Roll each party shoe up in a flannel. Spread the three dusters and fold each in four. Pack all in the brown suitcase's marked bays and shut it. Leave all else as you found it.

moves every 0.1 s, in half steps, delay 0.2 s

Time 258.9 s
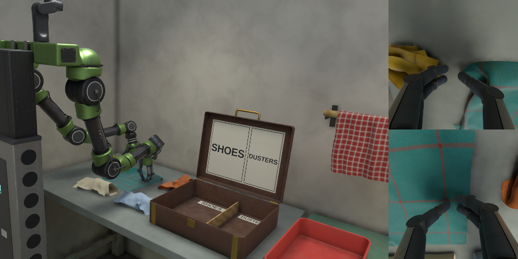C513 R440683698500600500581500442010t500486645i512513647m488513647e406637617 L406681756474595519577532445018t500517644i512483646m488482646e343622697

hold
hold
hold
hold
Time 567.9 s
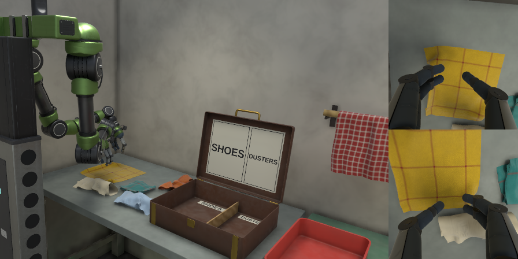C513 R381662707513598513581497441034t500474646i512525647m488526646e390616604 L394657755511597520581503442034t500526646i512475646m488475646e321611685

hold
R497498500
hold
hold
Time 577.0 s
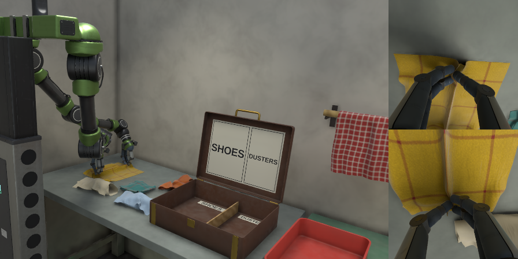C513 R369680712503600498579496438000t500490646i512503648m488504647e389614616 L405680758502600498579497438000t500508646i512494647m488495647e339595706

hold
hold
hold
hold
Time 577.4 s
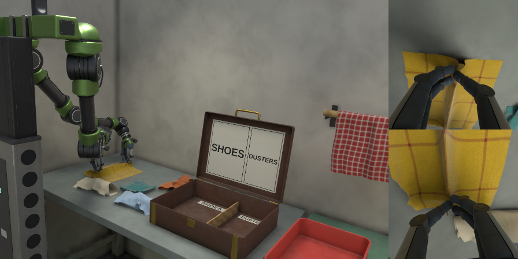C513 R369677712503600498579496439000t500490646i512503648m488504647e389614616 L404677758501600498579498438000t500508646i512494647m488495647e338596705

hold
R500496497 L500496497
R500486497e500486503 L500486497e504482505
R500468497e500470503 L500468497e504464505
R500452497e500454503 L500452497e504448505
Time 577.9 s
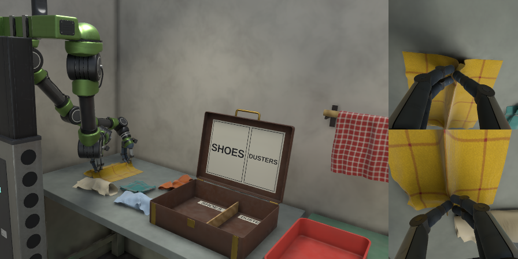C513 R369677712503600498579496439000t500490646i512503648m488504647e389614616 L404677758501600498579497438000t500508646i512494647m488495647e338596705

R498446496e500448503 L500444497e504442505
R498450496e500448503 L500450497e504442505
R500464497e500462503 L500462497e505456506
hold
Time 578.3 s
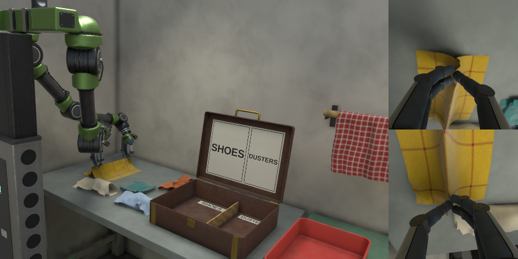C513 R369669712503600498579496438000t500490646i512503648m488504647e389608616 L405669758501600498579497438000t500508646i512494647m488495647e338590705

hold
L500498500
R498498499
hold
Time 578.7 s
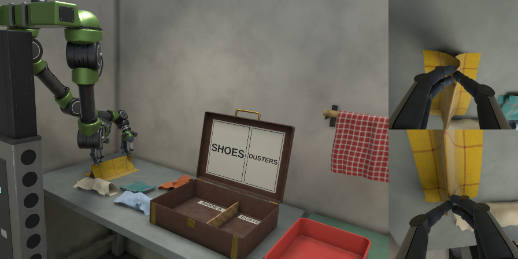C513 R369666712503600498579496439000t500490646i512503648m488504647e389603616 L405666758501600498579497438000t500508646i512494647m488495647e338585705

hold
R498486496500500503500 L501482498500500497500
R500472497 L503468500
R502460497500498503500 L503458502501498498500
R506456495500496500500 L502454504501496498500
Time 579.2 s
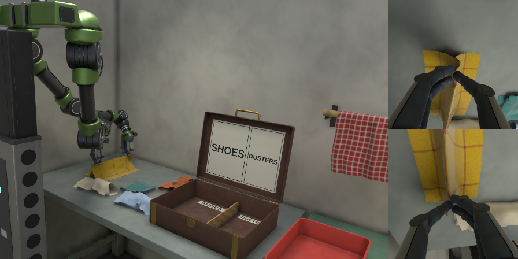C513 R369665712503600498579497439000t500490646i512503648m488504647e389603616 L405665758502600498579497438000t500508646i512494647m488495647e338585705

R509454495500494500500 L501452506500494500500
R515454494500492500500 L502450507500490500500
R526454492498488499500 L504452511498486499500
R540454491498482496500 L509454515498480496500
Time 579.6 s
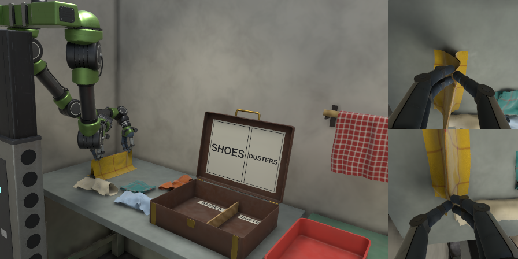C513 R370658712502600498580498440000t500490646i512503648m488504647e389603615 L405658759503600498580496439000t500508646i512494647m488495647e337586703

R560456488495472494500 L513456520496472495500
R579460486495464491500 L517456523495464491500
R595466485494458488500 L519464525496460489500
R601476487494458488500 L524474524496458489500
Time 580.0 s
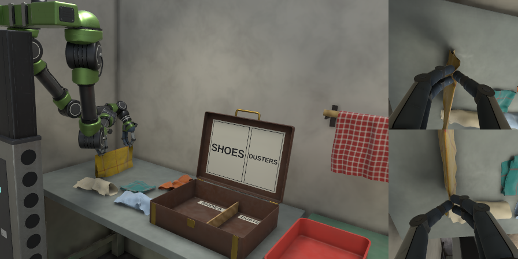C513 R376651711504600498585496448000t500490646i512503648m488504647e390603616 L406651761505600497585494448000t500508646i512494647m488495647e336587703

R600486491496462489500 L528486519497462490500
R596494493496466492500 L531492516497466490500
R594498497498468493500 L532496514499470492500
R592500498498470493500 L533498513501472493500
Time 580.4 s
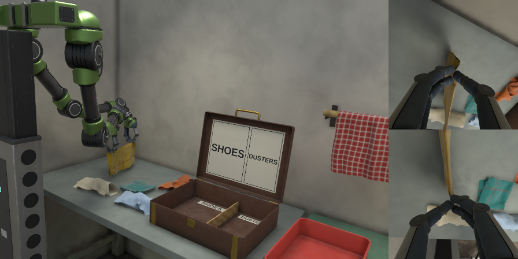C513 R393646709511599497595489470000t500490646i512503648m488503647e393602620 L410646765511599496595488470000t500507646i512494647m488495647e335587704

R592500503498472493500 L535498514499472494500
R589502503498474493500 L534498511499474494500
R586502503499476494500 L536498513501476496500
R583502504499478494500 L537498511501478496500
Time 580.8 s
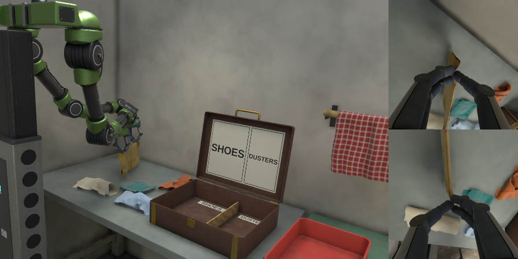C513 R409646709515599498598485487000t500490646i512503648m488503647e398600625 L416646768516599497598484487000t500507646i512494647m488495647e336586704

R579502506499482494500 L537500508501482496500
R575502505498484496500 L537500508501484496500
R568502507500486497500 L535500507501486498500
R562502505500486497500 L535500507501488498500
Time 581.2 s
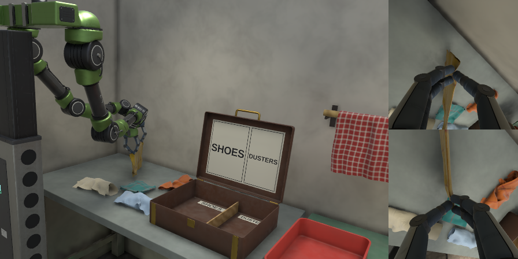C513 R423646711518598500598482500000t500490646i512503648m488503647e403598629 L423646770519598499598481501000t500507646i512494647m488495647e339585704

R555502504500488497500 L531500506501490498500
R546502503 L526500505501492498500
R532500502498494499500 L516500502
hold
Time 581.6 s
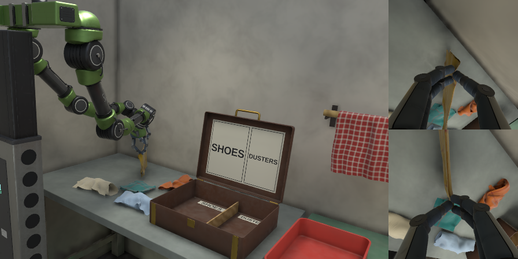C513 R434647713519598502598481508000t500490646i512503648m488503646e407596633 L429646772520598501598480508000t500507646i512494647m488495647e343581706

hold
R501500496500500500500
hold
hold
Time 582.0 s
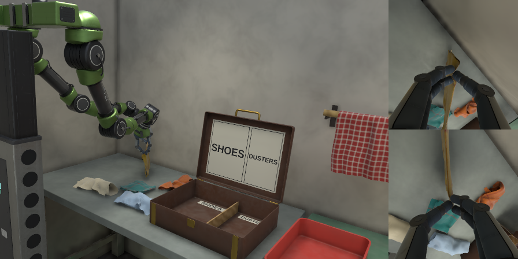C513 R438647713519598502598481511000t500490646i512503648m488503646e409594635 L432647772520598502597480510000t500507646i512494647m488495647e345580706

hold
hold
hold
hold
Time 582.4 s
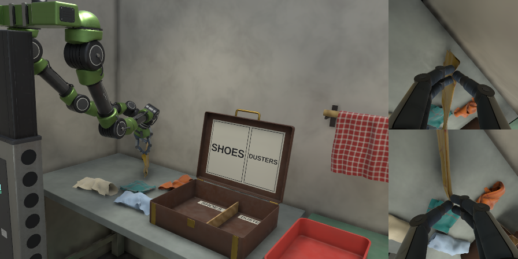C513 R438647713519598502598481511000t500490646i512503648m488503646e409594635 L432647772521598502597479510000t500507646i512494647m488495647e345580706

hold
hold
hold
hold
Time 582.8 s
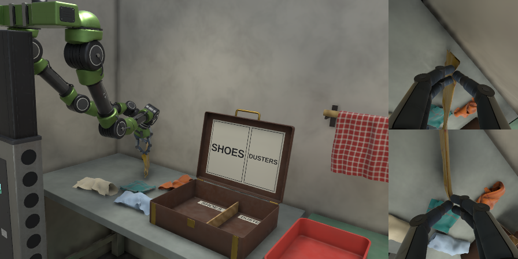C513 R438647713519598502598481511000t500490646i512503648m488503646e409594635 L432646772521598502597479510000t500507646i512494647m488495647e345580706

hold
hold
hold
hold
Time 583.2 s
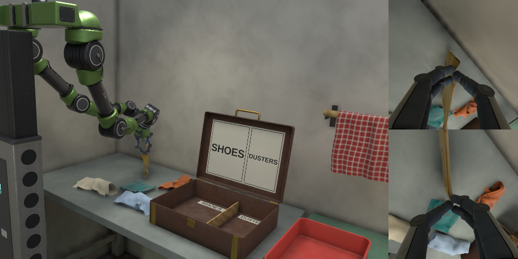C513 R438647713519598502598481511000t500490646i512503648m488503646e409594635 L432647772521598502597479510000t500507646i512494647m488495647e345580706

R491502495500500497500 L490504497500498500500
R484508495501500493500 L481512495501498498500
R475514493500500490500 L471518495502498497500
R469518494500500490500 L468518496502500494500
R466522494500500490500 L464522495502500491500
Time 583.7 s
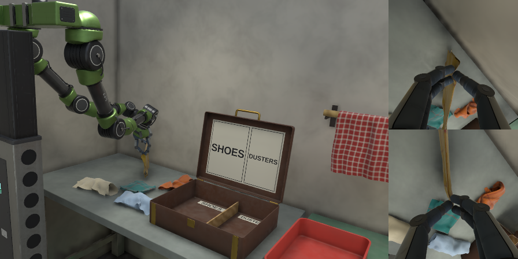C513 R437648713521598503597479511000t500490646i512503648m488503646e408595634 L430648772521598502597479511000t500507646i512494647m488495647e344581706

R465524493502500491500 L462524496502500491500
R463528492500500490500 L458528495502500491500
R461530492500500490500 L458528495500500490500
R459532494500500490500 L456530494501500488500
